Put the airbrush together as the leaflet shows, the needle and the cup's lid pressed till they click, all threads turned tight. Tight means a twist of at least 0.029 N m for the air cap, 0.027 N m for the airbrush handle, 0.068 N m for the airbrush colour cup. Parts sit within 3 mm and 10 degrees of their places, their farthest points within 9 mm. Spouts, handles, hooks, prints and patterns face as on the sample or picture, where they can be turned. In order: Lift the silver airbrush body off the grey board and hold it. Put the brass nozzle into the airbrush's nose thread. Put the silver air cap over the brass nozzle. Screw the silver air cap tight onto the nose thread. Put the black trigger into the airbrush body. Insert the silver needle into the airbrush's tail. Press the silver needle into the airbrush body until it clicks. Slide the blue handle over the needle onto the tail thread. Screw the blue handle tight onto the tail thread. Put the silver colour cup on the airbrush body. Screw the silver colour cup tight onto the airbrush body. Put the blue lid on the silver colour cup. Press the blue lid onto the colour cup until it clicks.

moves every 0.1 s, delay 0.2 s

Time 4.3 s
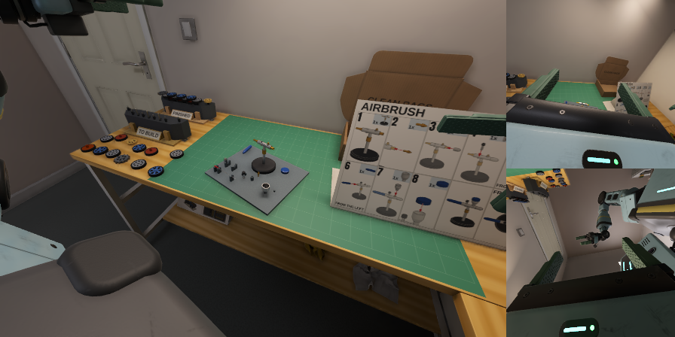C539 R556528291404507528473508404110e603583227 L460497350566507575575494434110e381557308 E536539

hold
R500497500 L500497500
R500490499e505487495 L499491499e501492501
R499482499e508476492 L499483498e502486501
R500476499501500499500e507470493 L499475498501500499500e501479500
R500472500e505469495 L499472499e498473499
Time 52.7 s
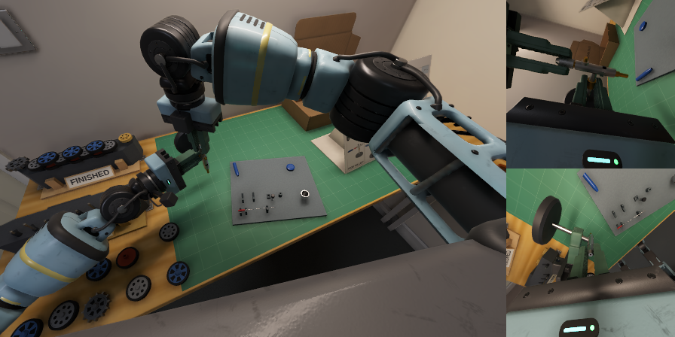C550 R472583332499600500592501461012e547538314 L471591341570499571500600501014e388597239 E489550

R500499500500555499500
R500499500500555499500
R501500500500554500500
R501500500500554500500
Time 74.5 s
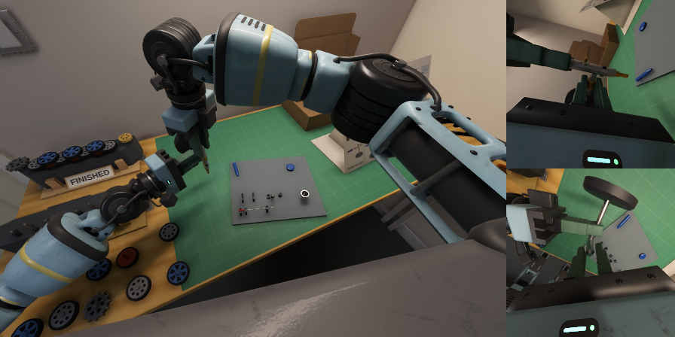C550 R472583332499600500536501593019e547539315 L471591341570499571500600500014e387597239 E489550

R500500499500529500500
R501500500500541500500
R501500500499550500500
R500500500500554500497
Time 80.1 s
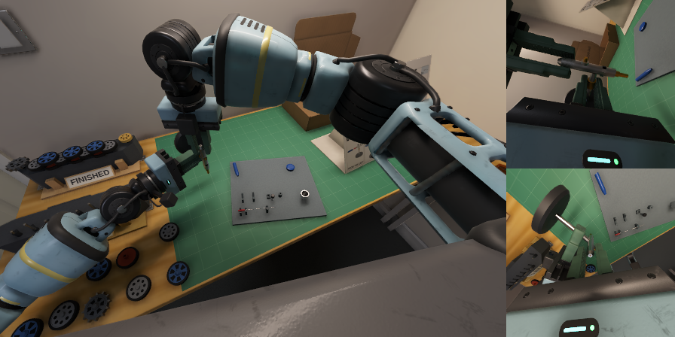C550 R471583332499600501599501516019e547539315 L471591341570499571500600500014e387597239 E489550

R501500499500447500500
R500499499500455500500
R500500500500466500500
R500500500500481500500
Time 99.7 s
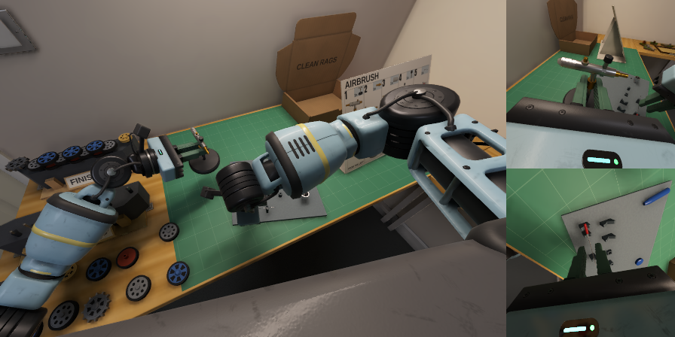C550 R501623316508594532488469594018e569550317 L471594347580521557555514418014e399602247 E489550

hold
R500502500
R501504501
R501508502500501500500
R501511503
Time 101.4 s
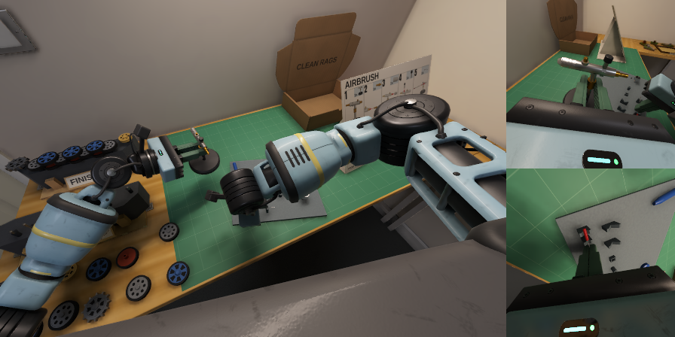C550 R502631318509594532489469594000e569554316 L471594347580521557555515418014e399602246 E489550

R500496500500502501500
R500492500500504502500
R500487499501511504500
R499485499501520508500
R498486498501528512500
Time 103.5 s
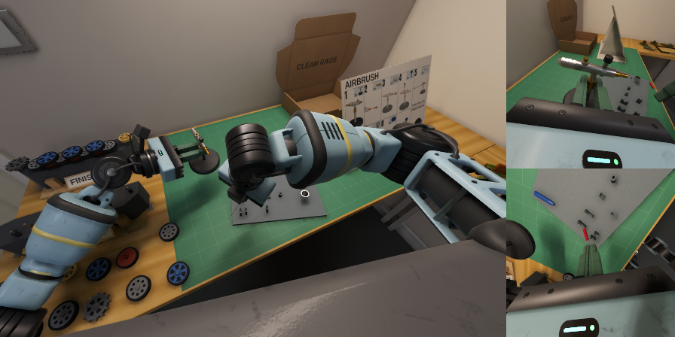C550 R496606314490597523574522437000e577567313 L471594347580521557555515418014e399602246 E489550

R494487498494539512500e498499500
R494489498493539512500e499496502
R494488499493538511500e498496502
R494489499492538510500e496502500
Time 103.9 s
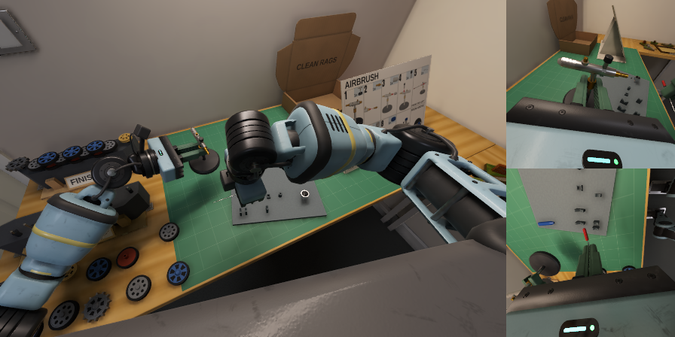C550 R494601314486597521528524407000e576566313 L471594347580521557555514418014e399603246 E489550

R493488500491539511500e497495501
R492490501491539511500e497495501
R491490502491539510500e494501500
R491492502491535509500
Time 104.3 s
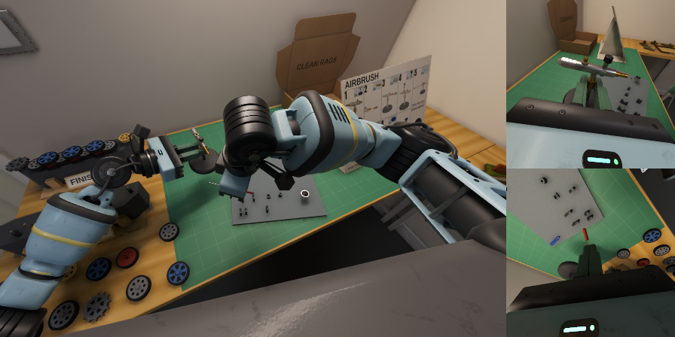C550 R491596313481597518469511406000e575564314 L471594347580521557555515418014e399602247 E489550

R492495504492529507500
R493496505495520505500
R494498505498512503500
R496499504
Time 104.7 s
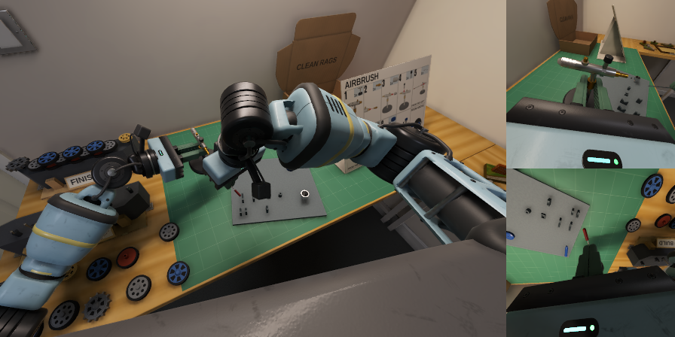C550 R487593315477596515425493434000e573566314 L471594347580521557555514418014e399603247 E489550

R498499503
R500499501500500500500
R500500500
hold
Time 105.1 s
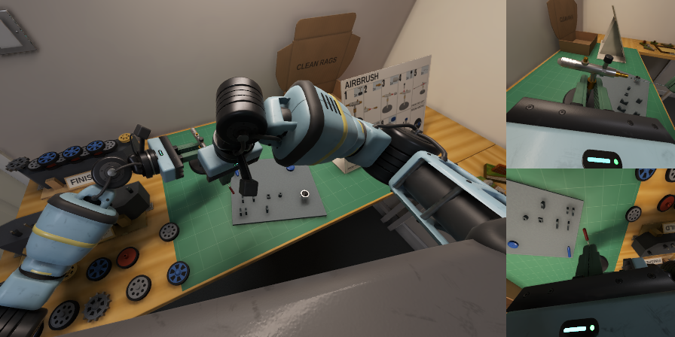C550 R485592317477596516419490443000e571566314 L471594347580521557555514418014e399603247 E489550

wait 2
R499499501
R498498503
R498498505
R498499505
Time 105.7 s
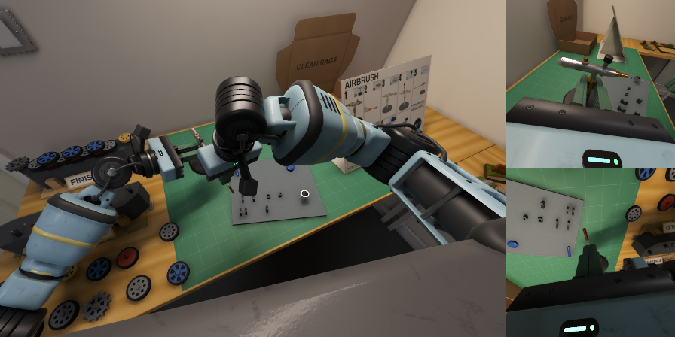C550 R485592318477596516419490443000e570566314 L471594347580521557555515418014e399603247 E489550

R498499503
hold
hold
hold
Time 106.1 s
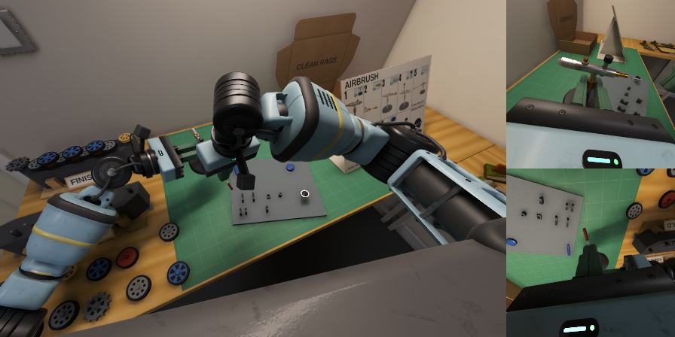C550 R484592319477596516419490443000e570566314 L471594347580521557555515418014e399603246 E489550

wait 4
R500499500
hold
R499499501
R498500502
R498500502
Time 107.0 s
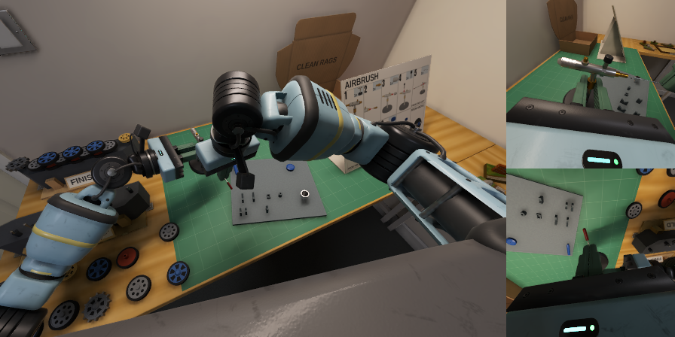C550 R484591319477596516419490443000e570566314 L471594347580521557555515418014e399603247 E489550

R499499502500501500500
R499499503
R498499503
R498499502
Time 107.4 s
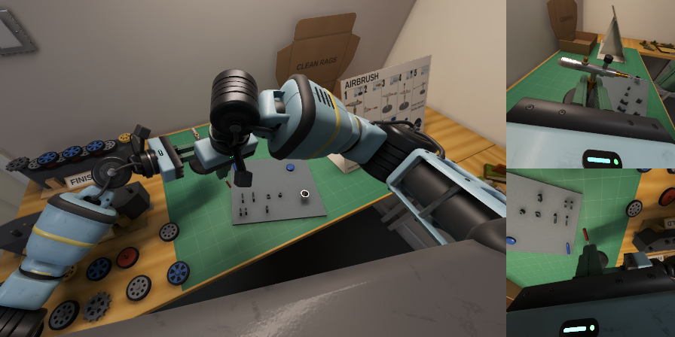C550 R483591321477596516418490443000e569565314 L471594347580521557555515418014e399603247 E489550

hold
R500500500
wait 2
R499500501
R497499504
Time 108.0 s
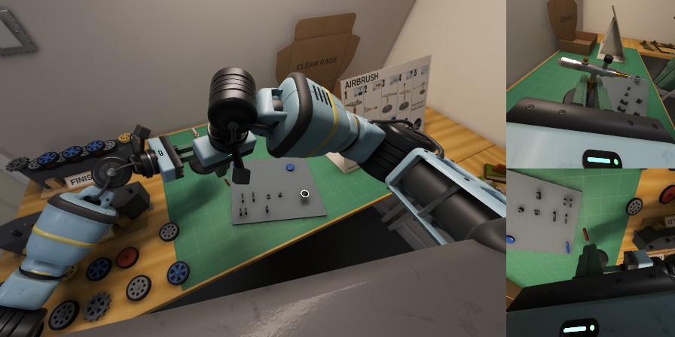C550 R483591321477596516418490443000e568565314 L471594347580521557555515418014e399603247 E489550

R495498507
R494498510
R492498512
R492497512
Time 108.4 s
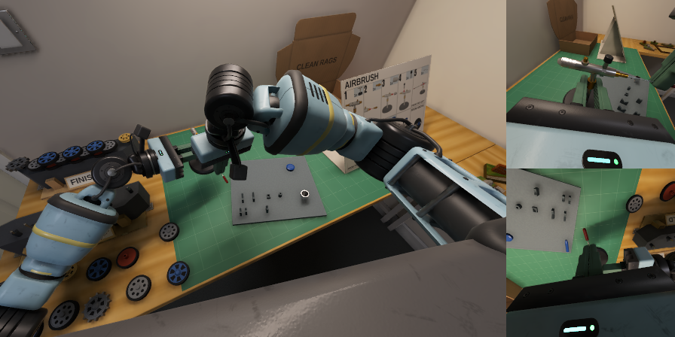C550 R481591325477596516418490443000e566564314 L471594347580521557555514418014e399603247 E489550

R492497512
R493498511
R495499507
R497499504
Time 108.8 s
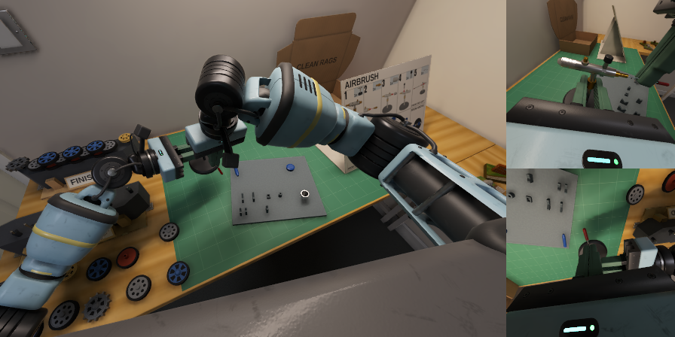C550 R477590330477596516418490443000e563562315 L471594347580521557555515418014e399603247 E489550

R499499502
R500499500500500501515
hold
hold
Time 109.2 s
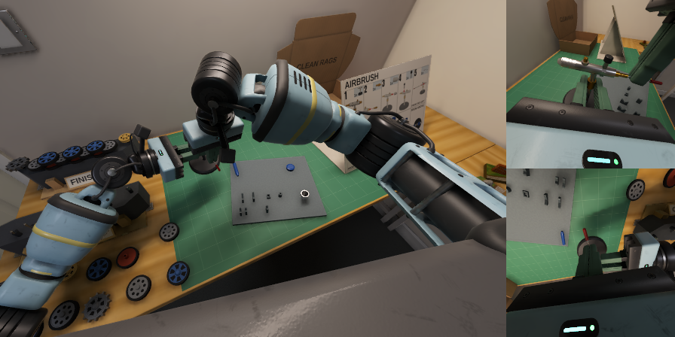C550 R476589331476596516418489443004e562562315 L471594347580521557555514418014e399603247 E489550

R500500500
hold
R502501497
R504501494
R507501490
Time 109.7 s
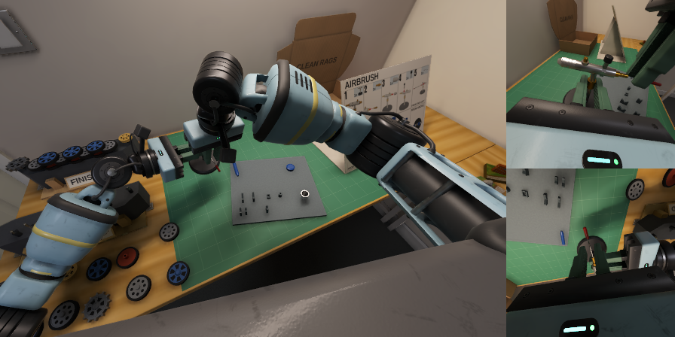C550 R476589331476596516418489443015e563562315 L471594347580521557555515418014e399603246 E489550

R509502486
R509502486
R507501488
R505501492
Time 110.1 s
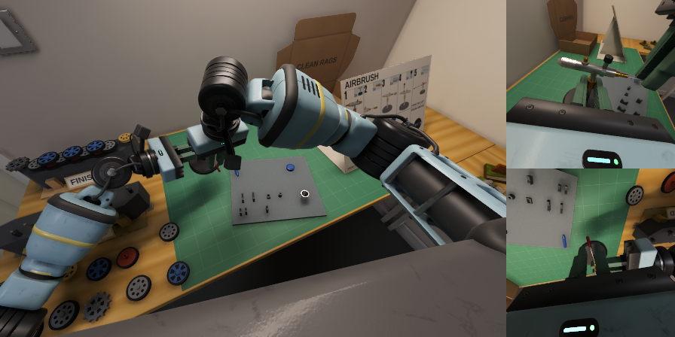C550 R479590327476596516418489443015e565563314 L471594347580521557555515418014e399603247 E489550

R503501495
hold
hold
R500500500500500499485
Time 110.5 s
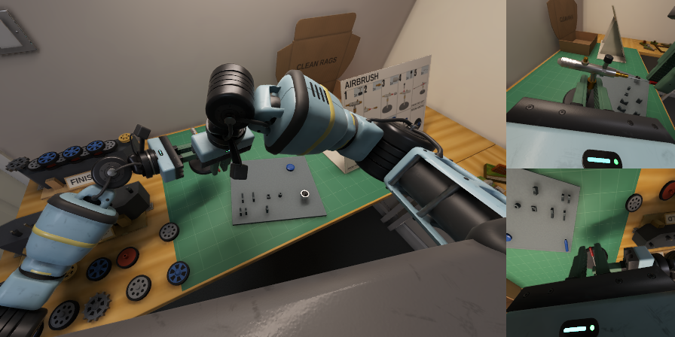C550 R481591323476596516418489443015e568565314 L471594347580521557555515418014e399603247 E489550

hold
hold
hold
hold
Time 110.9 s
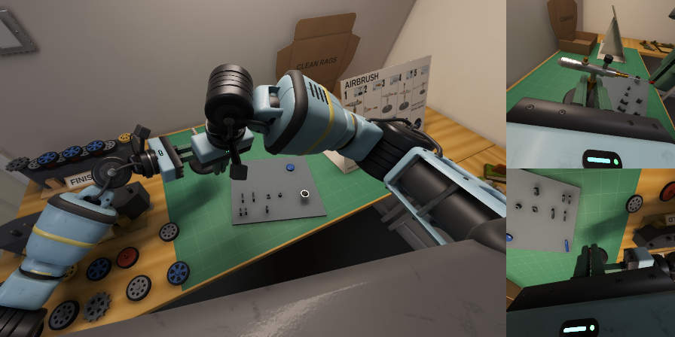C550 R481591323477596516418490443003e567564314 L471594347580521557555515418014e399603247 E489550

R499499502
R497499505
R494498508
R493498511
R493498512
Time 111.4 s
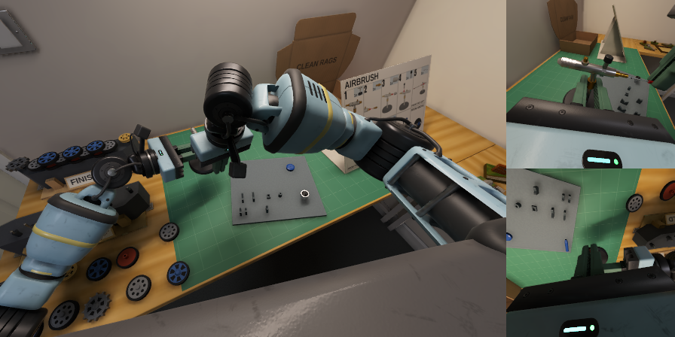C550 R480590325477596516418489443003e566564314 L471594347580521557555515418014e399603247 E489550

R493498512
R493498510
R495498508
R496499506501500501500
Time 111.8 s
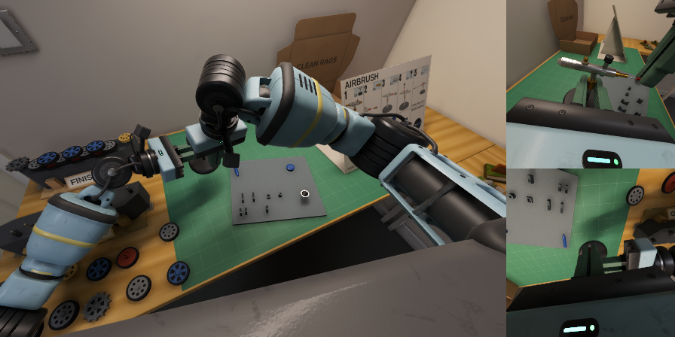C550 R478590329477596515418490443003e563562315 L471594347579521557555515418014e399602247 E489550

R497499505
R498499504
R498499504
R498499505
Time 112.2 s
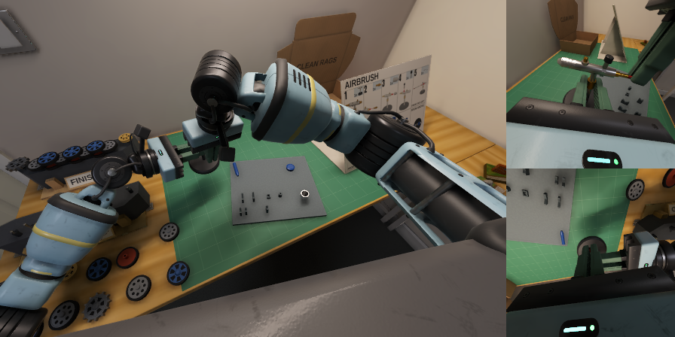C550 R476589332477596515419489443003e561561315 L471594348579521557555515418014e399602247 E489550

R498499505
hold
R499500503
R499500503
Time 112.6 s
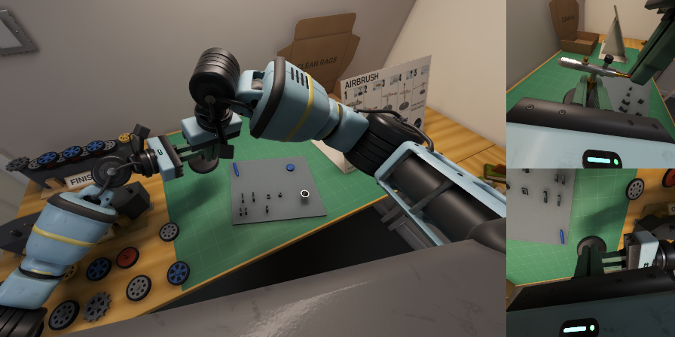C550 R475589332477596514419489443003e561561315 L471594348579521558556515418014e399602247 E489550

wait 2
R500500502
R501500500
R502501499
R502501498
R502501498
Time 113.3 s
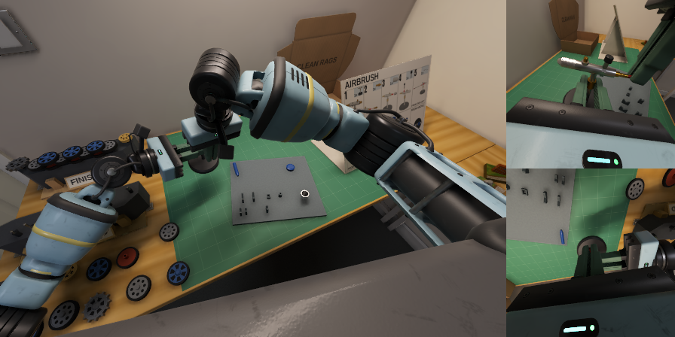C550 R476589332477596515419489443003e562561315 L471594348579521557555515418014e399602247 E489550

hold
R501500499
R501500499
hold
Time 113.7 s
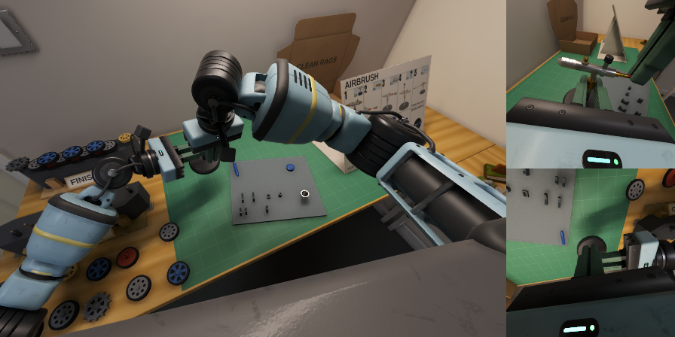C550 R476589331477596516418489443003e562562315 L472594347579521557555516418014e399603246 E489550

hold
R500500500
R499500501501500500513
hold
R500500500
hold
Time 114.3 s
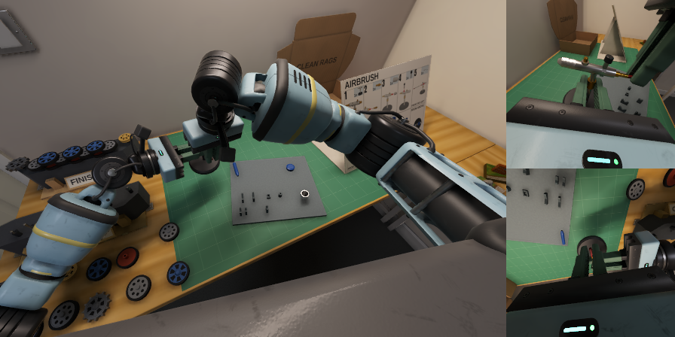C550 R476589332477596516418490443016e562562315 L471594347580521557555515418014e399603247 E489550

R500499499
R501495499
R502491499
R505489503499501500500
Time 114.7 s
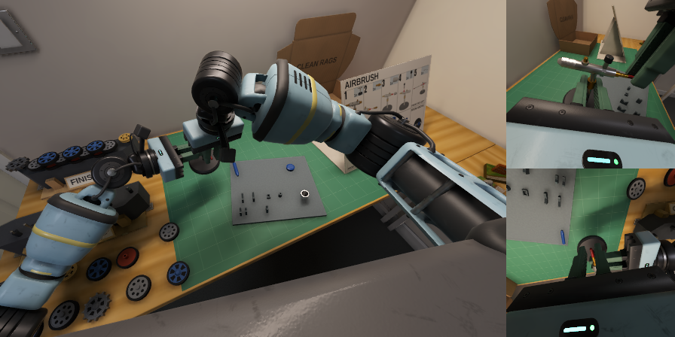C550 R476589331476596516418490443016e562561315 L471594347580521557555514418014e399602246 E489550

R509491509499503499513
R511504520498505498500 L498498499499500499500
R513518529497507496500 L495497498498500498500
R513531533497509495500 L490497497497500497500
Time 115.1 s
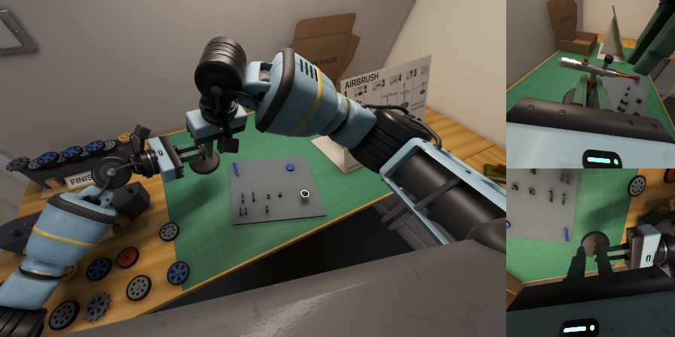C550 R479585334478596516417490446027e563559315 L471594347580521557555514418014e399603247 E489550

R511538532498510495500 L487497496495500497500
R511543529498510495500 L485497495494500496500
R510544527498510496500 L484496495494500495500
R508545523498509496500 L485498495494500495500
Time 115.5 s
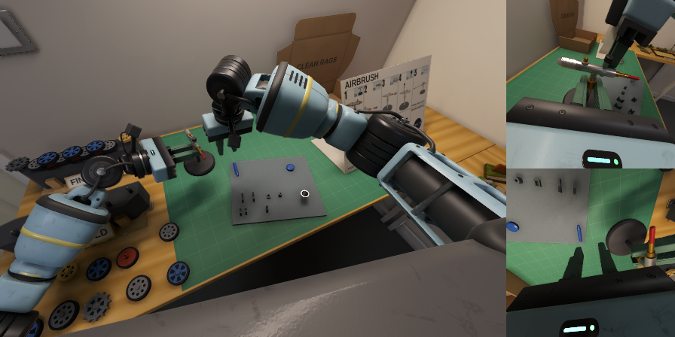C550 R485602350488598513409495460029e562563314 L466593346581521555555505417014e396601245 E489550

R506540517499508496500 L485497496494499495500
R503531510500506497500 L485497496494500496500
R501521505500503498500 L486497495495500496500
R501512502 L489497496496500496500
